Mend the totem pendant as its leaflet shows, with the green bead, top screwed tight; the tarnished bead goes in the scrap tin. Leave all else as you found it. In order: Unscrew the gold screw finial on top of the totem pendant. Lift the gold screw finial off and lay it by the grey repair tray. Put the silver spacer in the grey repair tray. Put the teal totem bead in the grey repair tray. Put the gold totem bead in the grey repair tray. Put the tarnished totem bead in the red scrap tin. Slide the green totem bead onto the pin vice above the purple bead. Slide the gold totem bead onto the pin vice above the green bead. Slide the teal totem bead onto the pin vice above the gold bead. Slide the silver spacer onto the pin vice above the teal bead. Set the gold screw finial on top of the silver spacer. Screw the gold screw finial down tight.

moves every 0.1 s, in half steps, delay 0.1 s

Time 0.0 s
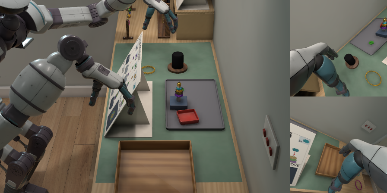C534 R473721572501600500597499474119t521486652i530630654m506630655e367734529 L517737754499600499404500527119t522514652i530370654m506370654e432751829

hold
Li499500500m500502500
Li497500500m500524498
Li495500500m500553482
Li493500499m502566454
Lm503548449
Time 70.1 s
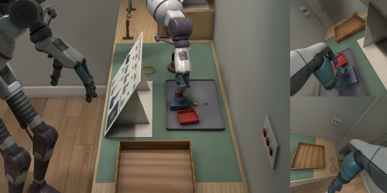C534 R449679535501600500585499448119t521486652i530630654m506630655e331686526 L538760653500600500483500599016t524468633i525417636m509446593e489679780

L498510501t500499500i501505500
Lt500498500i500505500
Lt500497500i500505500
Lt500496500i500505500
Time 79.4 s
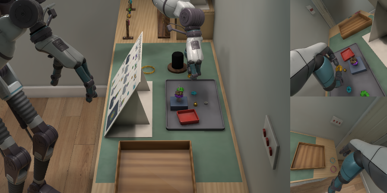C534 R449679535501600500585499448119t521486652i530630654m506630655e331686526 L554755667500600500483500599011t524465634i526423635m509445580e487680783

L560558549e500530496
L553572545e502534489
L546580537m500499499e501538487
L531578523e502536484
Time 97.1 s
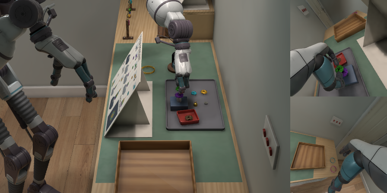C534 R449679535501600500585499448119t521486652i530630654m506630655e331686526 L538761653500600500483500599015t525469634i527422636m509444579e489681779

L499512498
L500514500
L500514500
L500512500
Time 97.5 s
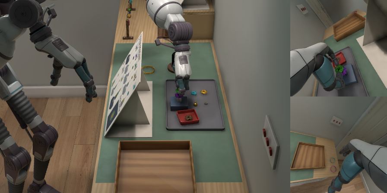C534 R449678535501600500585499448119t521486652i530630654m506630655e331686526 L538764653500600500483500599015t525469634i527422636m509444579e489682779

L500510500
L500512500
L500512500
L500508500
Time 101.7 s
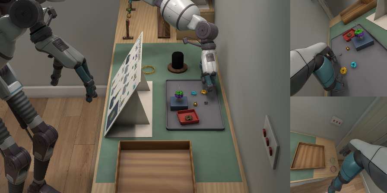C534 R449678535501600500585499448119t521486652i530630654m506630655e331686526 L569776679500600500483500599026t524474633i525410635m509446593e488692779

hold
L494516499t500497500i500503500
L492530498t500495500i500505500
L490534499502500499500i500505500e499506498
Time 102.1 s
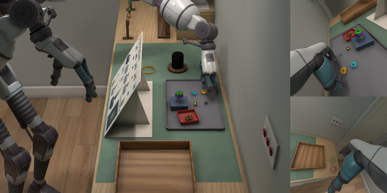C534 R449678535501600500585499448119t521486652i530630654m506630655e331686526 L568778678500600500483500599024t524473633i525411635m509446593e488693779

L494526499t500496500i501505500e501502497
L497516499i501505500
L500512500i501505500
Lt500498500i501505500
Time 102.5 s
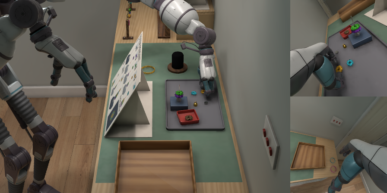C534 R449679535501600500585499448119t521486652i530630654m506630655e331686526 L567783678500600501483499599017t524468634i526417635m509446593e488694778

Lt500497500i500505500
Lt500496500i500505500
Lt500496500i501505500
Lt500500499i500502499
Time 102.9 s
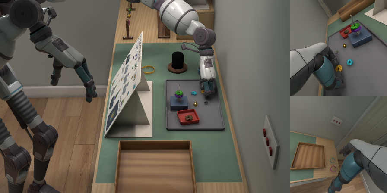C534 R449678535501600500585499448119t521486652i530630654m506630655e331686526 L567783678500600501483500599012t524466634i526422636m509446593e488694778

Lt500498498i500503498m500500498
Li500503498m500501496
Lt501495498i501504498
L500498500t500495498i501505498m500500496
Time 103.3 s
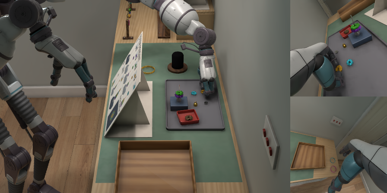C534 R449679535501600500585499448119t521486652i530630654m506630655e331686526 L567783678500600501483500599011t524466634i526423635m509446590e488694778

L500484500t500494498i501506498m500500496
L499466498i501507498m500500496
L494440494t500493497i501507497m500500496
L485422488e496462519
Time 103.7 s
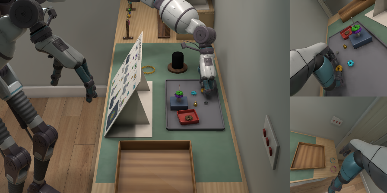C534 R449679535501600500585499448119t521486652i530630654m506630655e331686526 L567778678500600501483499599011t524466634i526423636m509446585e488691780

L473414480m500500496e498456518
L460418468e499458513
L450428456e496464512
L444436450m500499498e499468506
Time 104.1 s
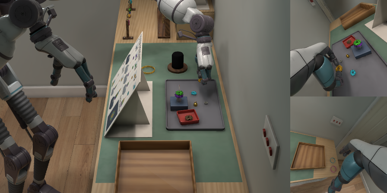C534 R449678535501600500585499448119t521486652i530630654m506630655e331686526 L562763674501600501483500599011t524465634i526423636m509446581e487685783

L437446448e501470502
L433454444e500474500
L429470441e503482493
L431484442498500501500e506486487
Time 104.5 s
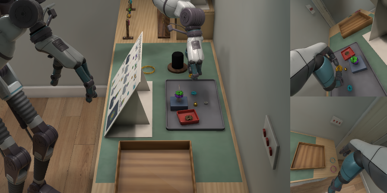C534 R449679535501600500585499448119t521486652i530630654m506630655e330685526 L548751662501600501483499599011t524465634i526423636m509445579e487677783

L445508452
L461522466
L479524483
L495518496
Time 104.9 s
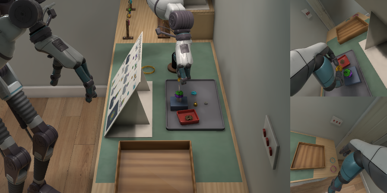C534 R449679535501600500585499448119t521486652i530630654m506630655e331686526 L538752653500600500483500599011t524465634i526423636m509445579e489677780

hold
L500502500
hold
hold
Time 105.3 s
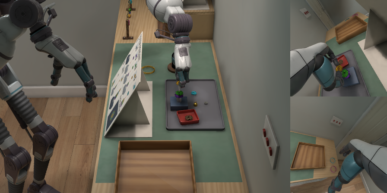C534 R449678535501600500585499448119t521486652i530630654m506630655e331686526 L537754653500600500483500599011t524465634i526423636m509445579e489678780

hold
L501500502
L500502504
L500506504
L501510502
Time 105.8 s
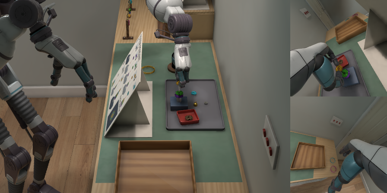C534 R449678535501600500585499448119t521486652i530630654m506630655e331686526 L537754653500600500483500599011t524465634i526423636m509445579e488678781

L500512500
L500512500
L500512500
L500512500
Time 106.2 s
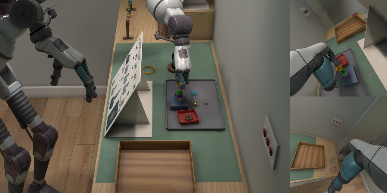C534 R449679535501600500585499448119t521486652i530630654m506630655e331686526 L538757653500600500483500599011t524465634i526423636m509445579e489679780

L500512500
L500512500
L500512500
L500512500
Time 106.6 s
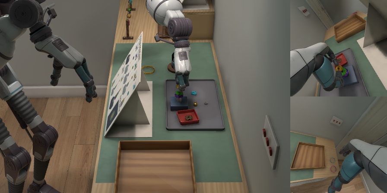C534 R449678535501600500585499448119t521486652i530630654m506630655e331686526 L537759653500600500483500599011t524465634i526423636m509445579e489680780

L500512500
L500512500e500498500
L500512500e500496500
L500512500
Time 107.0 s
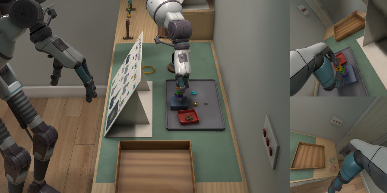C534 R449679535501600500585499448119t521486652i530630654m506630655e331686526 L537762653500600500483500599011t524465634i526423636m509445579e489681780

L500512500
L500512500
L500508500
hold
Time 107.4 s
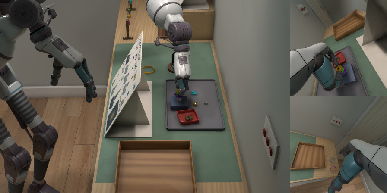C534 R449678535501600500585499448119t521486652i530630654m506630655e331686526 L537764653500600500483500599011t524465634i526423636m509445579e489681779

hold
Lt500496498i501505498m500499500
Lt500499500i500501500m500499500
Lt500501500i500499500m500501500
Lm500501500
Lt500502500i500498500
Lt500502500
Lt500505500i499495500
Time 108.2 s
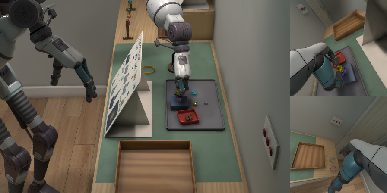C534 R449679535501600500585499448119t521486652i530630654m506630655e331686526 L537764653500600500483500599013t524467634i526422636m509445579e489682779

Lt500503500i499494500m500501506
Lt500501500m500501508
Lt500498499i500498499m500500510
Lm500499507
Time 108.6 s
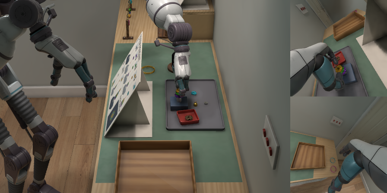C534 R449678535501600500585499448119t521486652i530630654m506630655e331686526 L537764653500600500483500599019t524470634i525415636m509447586e489682779

Lm500499505
hold
Lm499500502
hold
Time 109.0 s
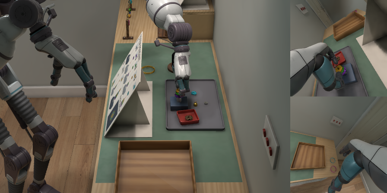C534 R449678535501600500585499448119t521486652i530630654m506630655e331686526 L537764653500600500483500599018t524469633i525415635m508446592e489682779

L500496500t500503500i499497500m500500501
L500484500t500504500i499496500
L500466500
L500450500
L507446507
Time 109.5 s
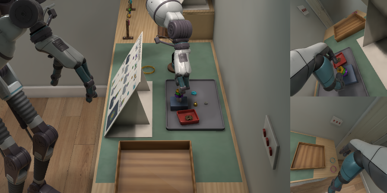C534 R449679535501600500585499448119t521486652i530630654m506630655e331686526 L537758653500600500483500599023t524472633i525412635m509446593e489680780

L520454523e494480516
L537474543e491488523
L554504561e489504526
L561536572e489522524
